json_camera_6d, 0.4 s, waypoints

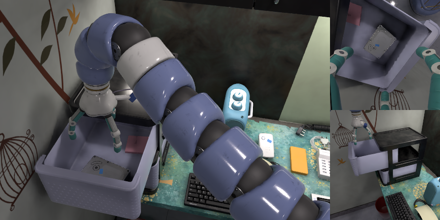R -174 60 810, -8 75 65, -28 61 -74, 130, tips 0 -73 146, 63 36 147, -63 37 147. Camera 1060, 1 -73 -69
{"arm": {"position": [-0.174, 0.060, 0.810], "rotation": [0.955, 0.244, -0.165, -0.284, 0.609, -0.741], "gripper": 0.130, "thumb": [0.000, -0.073, 0.146], "index": [0.063, 0.036, 0.147], "middle": [-0.063, 0.037, 0.147]}}

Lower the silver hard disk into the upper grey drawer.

{"arm": {"position": [-0.173, 0.056, 0.807], "rotation": [0.953, 0.247, -0.176, -0.293, 0.604, -0.741], "gripper": 0.130, "thumb": [0.000, -0.074, 0.146], "index": [0.064, 0.036, 0.147], "middle": [-0.064, 0.037, 0.147]}}
